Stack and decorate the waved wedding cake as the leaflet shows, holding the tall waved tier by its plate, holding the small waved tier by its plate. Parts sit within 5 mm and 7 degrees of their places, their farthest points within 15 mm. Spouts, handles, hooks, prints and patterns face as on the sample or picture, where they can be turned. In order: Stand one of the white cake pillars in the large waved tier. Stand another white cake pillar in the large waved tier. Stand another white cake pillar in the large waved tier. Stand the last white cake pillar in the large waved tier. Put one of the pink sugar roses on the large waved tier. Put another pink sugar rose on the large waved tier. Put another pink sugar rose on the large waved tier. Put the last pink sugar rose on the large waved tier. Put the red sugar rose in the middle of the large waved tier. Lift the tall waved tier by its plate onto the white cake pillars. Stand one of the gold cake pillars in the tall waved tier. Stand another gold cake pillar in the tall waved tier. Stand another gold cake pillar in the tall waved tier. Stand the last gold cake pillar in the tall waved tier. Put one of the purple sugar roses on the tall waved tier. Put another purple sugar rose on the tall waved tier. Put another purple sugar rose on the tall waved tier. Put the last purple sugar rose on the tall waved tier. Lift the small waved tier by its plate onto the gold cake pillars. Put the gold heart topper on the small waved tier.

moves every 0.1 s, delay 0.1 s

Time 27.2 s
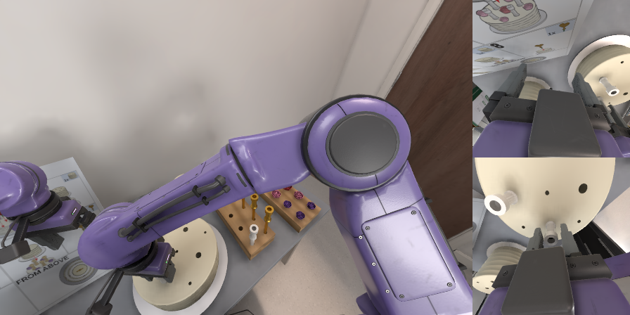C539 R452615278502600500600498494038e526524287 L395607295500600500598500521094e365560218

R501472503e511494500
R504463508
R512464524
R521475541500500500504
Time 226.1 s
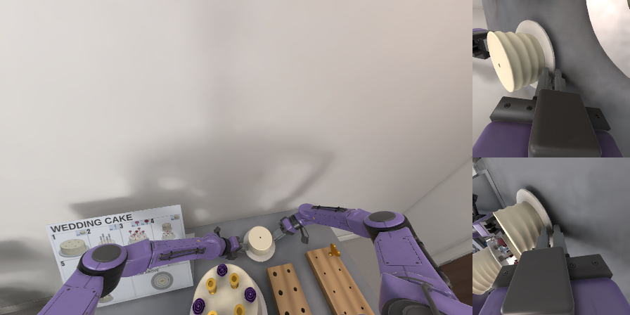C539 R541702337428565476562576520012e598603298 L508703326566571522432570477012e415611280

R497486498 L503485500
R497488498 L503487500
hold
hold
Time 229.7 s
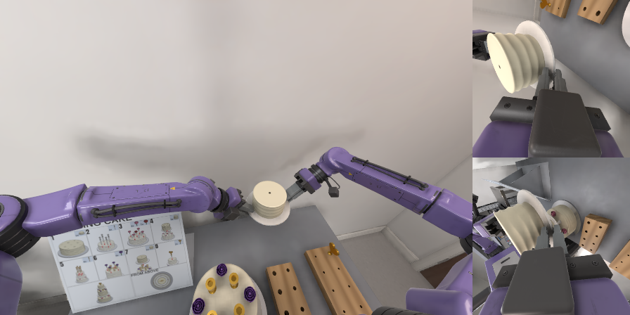C539 R541621337428565476562576520012e621575277 L508622326566571522432570477012e398562279

B451499514
B443498516
B438498516
R496498498500500501500 B439498513
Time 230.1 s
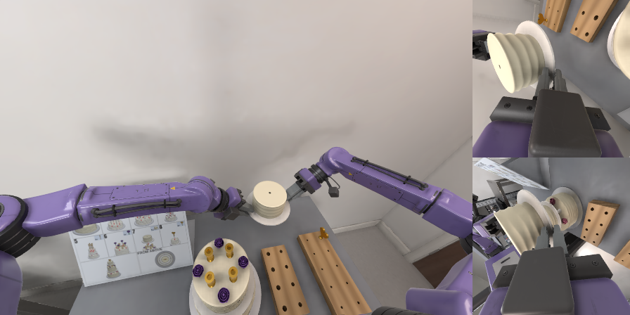C539 R541621337428565476562576521012e620575281 L508621326566571522432570477012e397562284

B443498511
B452498510
B464498507
B480498504
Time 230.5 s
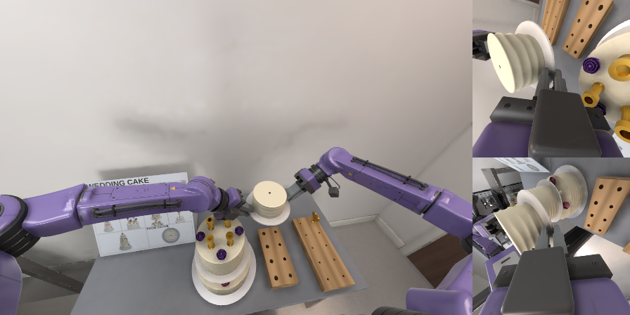C539 R540621338428565476562576521012e620575280 L508621326566571523432570478012e397562283

R496500502
hold
hold
hold
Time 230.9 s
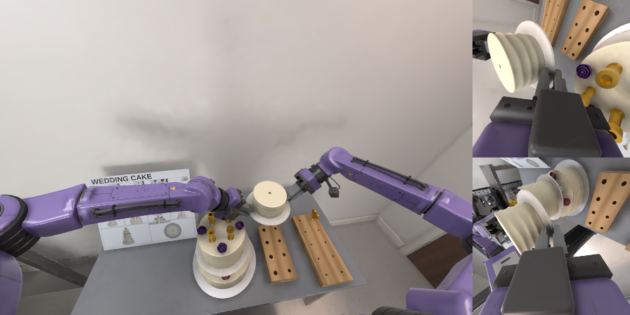C539 R541621337428565476562576520012e621575277 L508622326566571522432570477012e398562279

hold
hold
hold
hold
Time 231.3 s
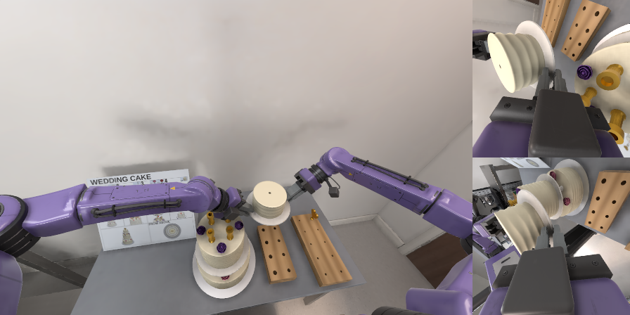C539 R541621337428565476562576520012e621575278 L508621326566571523432570477012e397562281

R494498499 L499497501 B500500500
R489496495 L494495497
R479493491500499501500 L485492492501499499500
R470491489500498501500 L475491489
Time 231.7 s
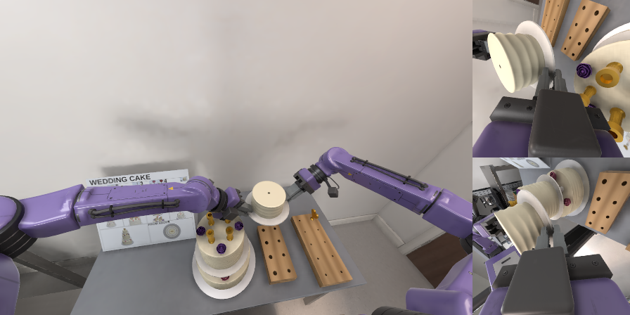C539 R539621337428565476562576520012e621575277 L507621325566571522432570477012e396562279

R459490486 L464489486500498499500
R451490485500497501500 L456489484500497499500e462501467
R445491483500497501500 L451490482500497499500
R443492481500497501500 L449492480500497499500
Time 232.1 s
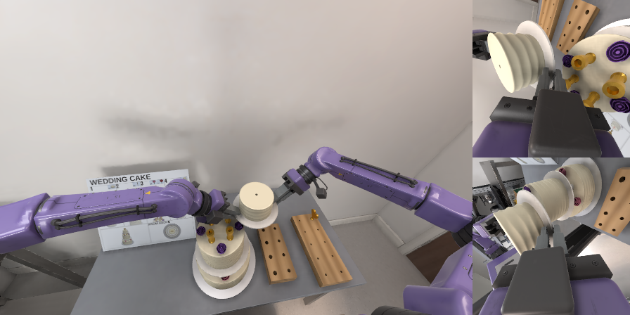C539 R527618333428565474561576522012e619573281 L495618321566572524433570476012e387561271

R443494480500497501500 L449494479
R445496481500497501500e479495527 L451496480500498499500
R451498483 L456498482501498499500
R458499485500498501500 L463499485501498499500
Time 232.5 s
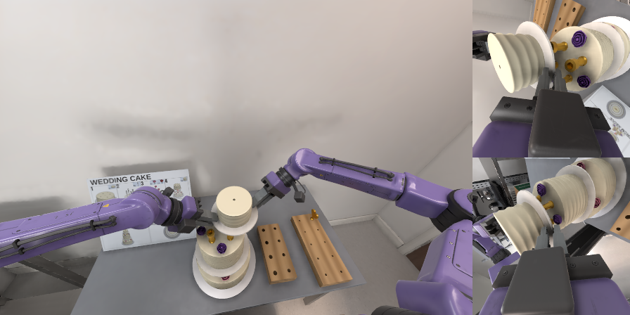C539 R511617328429565472560576524012e613570290 L479617315565571526434570474012e374563256

R470500489 L475500490
R480502492 L485501494500499499500
L494501497
R495501497
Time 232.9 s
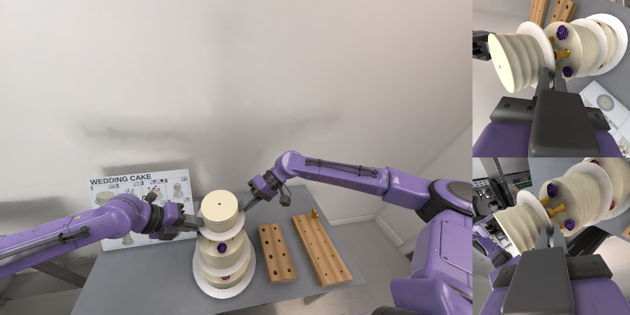C539 R499617324430565471560576525013e608569296 L468617311565571527434570473012e368566244

hold
L502499500
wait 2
R498500497 L502500499
R498502496 L502502499
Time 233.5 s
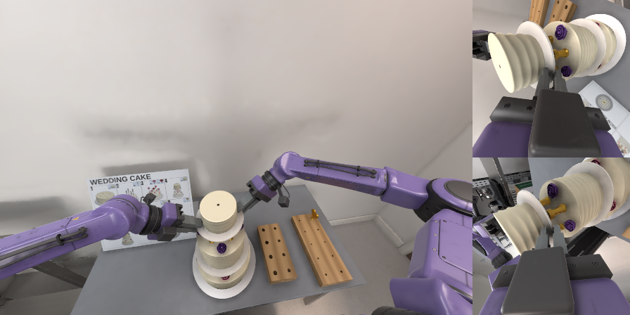C539 R499617324430565471560576525012e608569296 L467617311565571527434570473012e367567243

R498505495 L501505498501501499500
R498507494500501500500 L501506498
R498507495 L501507499
R498507497 L502506499
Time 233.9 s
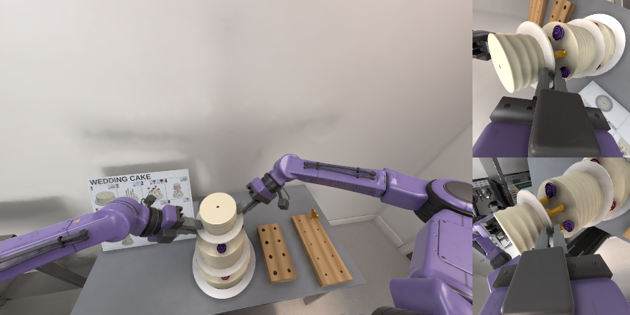C539 R499619323430565471560576524013e608569296 L467620310565571527434570473012e367568243

R498505498500500501500 L502505500
R498505498 L502504500
hold
hold
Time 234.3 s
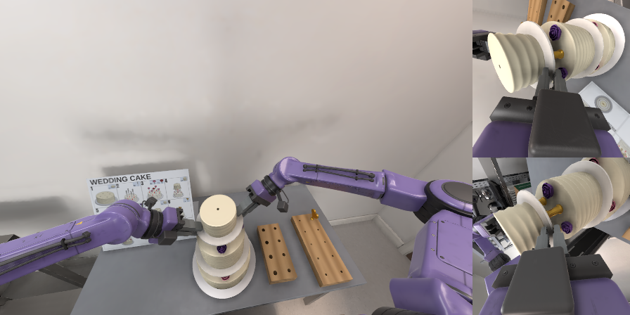C539 R498622323429565471560576524012e608570296 L467622310565571527434570474012e367568243

hold
hold
R498502500500500500500 L502501500500500500500
R499504502 L501503501500500500503
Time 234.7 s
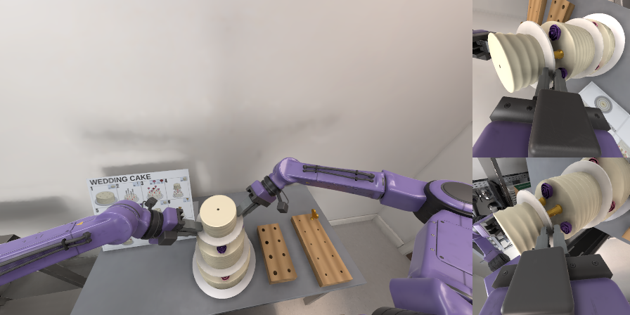C539 R498622323429565471560576524012e608570296 L467622310565571527434570473012e367568243

R499504502 L500503501
R501502502500500500500 L499502500
R505502503 L495501498
R508502504 L492500497
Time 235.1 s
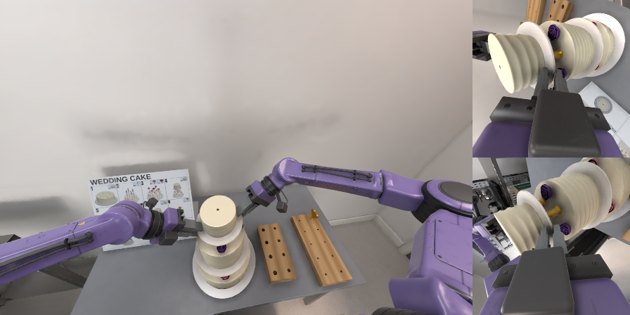C539 R498623324429564471560576524012e607571297 L467623310565571527434570474015e367569244

R511502505500500499503 L490500496
R511501504 L490499496
R508494503 L493493497
R505486502 L493488498500500501500
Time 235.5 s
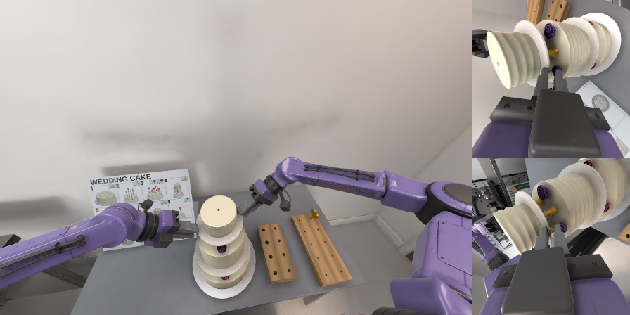C539 R501623325429565471560576524015e609571295 L464623309565571527434570473015e366570240

R502469501 L484486496498500505500
R503459501500500499517e503490495 L470490494496500510500
R516469506501501496500e507494491 L452500491494500515500
R532490512502502492500 L440510488493500518500
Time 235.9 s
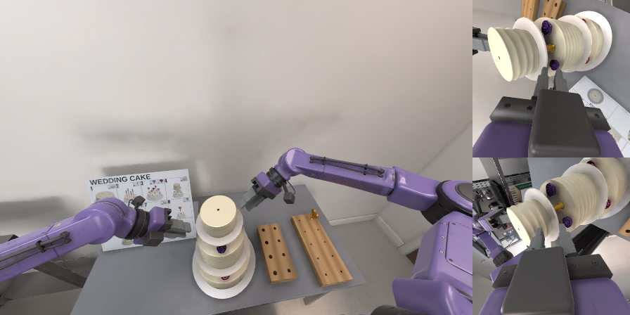C539 R503613326430565471561576524032e609568294 L457619307560576525430565472015e365568236

R547515518503503488500 L433517487491500520500
R554530520504504486500 L431519487491500521500
R556539521504504486500 L430519487490500522500
R557541521504504486500 L429518487491500522500
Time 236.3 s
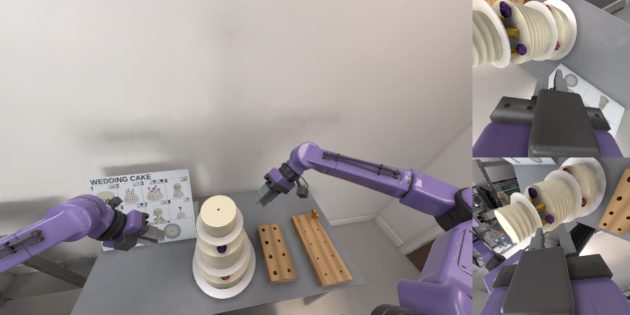C539 R518617332438575477571566524032e614569289 L435624303542589517417545467015e363570227

R557542521503504485500 L429518486491500522500
R557542521503504485500 L429518486491500522500
R557542521504504485500 L432517486491500522500
R557541521504503485500 L438515488491500520500
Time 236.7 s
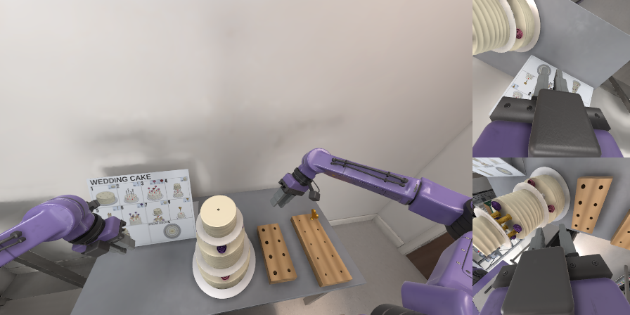C539 R537631339450585482582553523032e617571285 L411630299518598508409520463015e363572220

R557541521504503485500e504508495 L452511491493500516500
R557541521504504485500e502509498 L466508494495500511500
R557541521504504485500 L481505496
R557540521504504485500 L492502498499500503500
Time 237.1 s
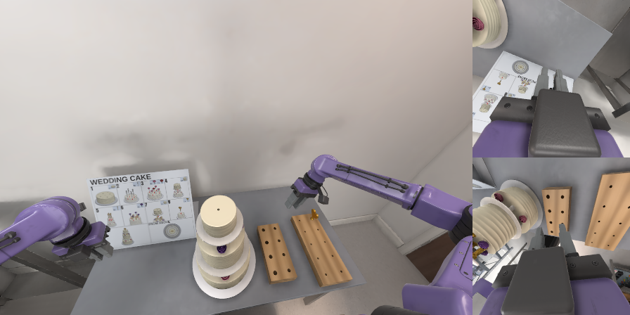C539 R556645346465593488590537521032e618573283 L396634296502600500407502463015e363573218

R558540520504504485500
R558540520504504485500
R558540521505504485500
R557539521505504485500
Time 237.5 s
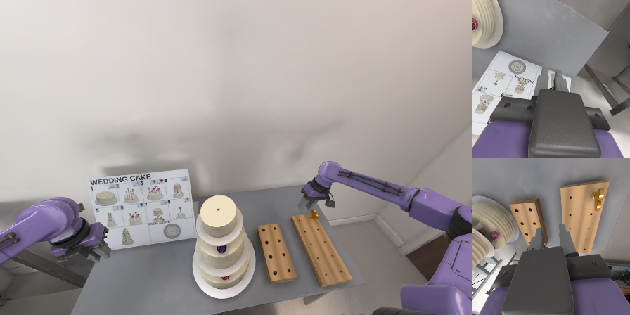C539 R576659353480598493596520518032e618575284 L395634295500600500407500463015e363573218

R554537520504504486500
R549534518504503487500
R538526515503502490500e492508509
R527518510503501493500
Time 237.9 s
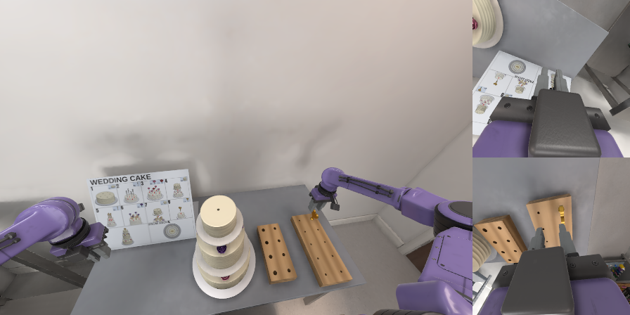C539 R594671359496600498599504514032e615577288 L395634295500600500407500463015e363573218

R514509506
hold
R501501501
hold
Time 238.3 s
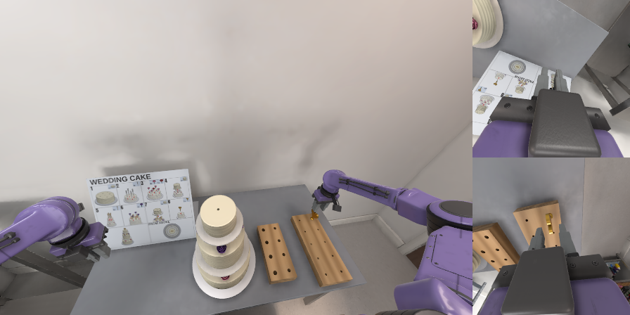C539 R599674361500600500599500514032e614578290 L395634295500600500407500463015e363573218

hold
R498506499
R497512498500501500500
R497522498
R498530498
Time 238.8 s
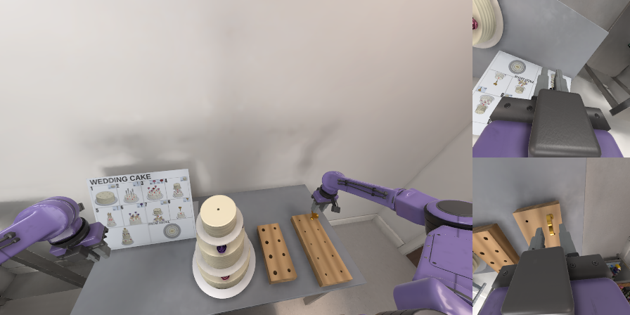C539 R598677361500600500599500513032e613579290 L395634295500600500407500463015e363573218

R499533499
R499530500
R500523500
R500517499
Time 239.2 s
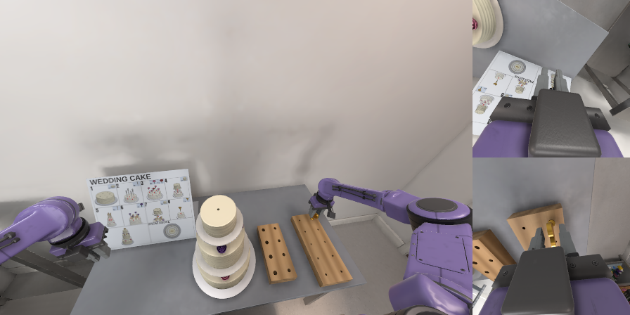C539 R598687361500600500599500513032e610582294 L395634295500600500407500463015e363573218

R500510499
hold
hold
hold
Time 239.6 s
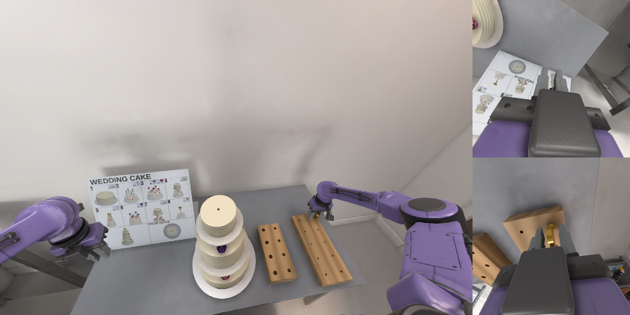C539 R598691361500600500599500513032e608584295 L395634295500600500407500463015e363573218

R500500500500500500468
hold
hold
hold
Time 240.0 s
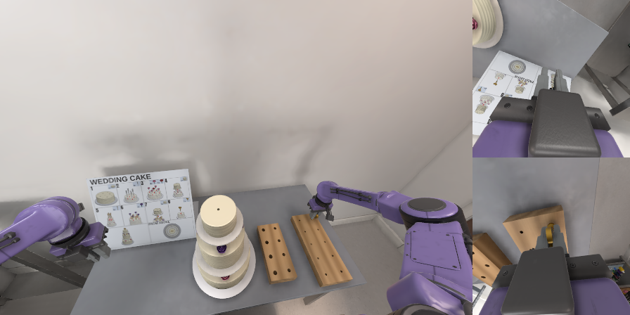C539 R598691361500600500599500513011e608584295 L395634295500600500407500463015e363573218

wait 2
R500496500
R500490500
R500480500
R500471500
R497463499500501500500e513488486
